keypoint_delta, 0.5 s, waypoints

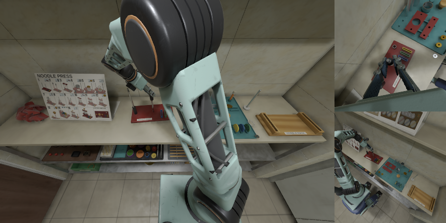R -98 428 515, 34 86 38, 75 -1 -66, 20. Base. Camera 616, 0 76 65, 100 0 0

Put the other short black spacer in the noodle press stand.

R500591500505501496496501504 B500500500
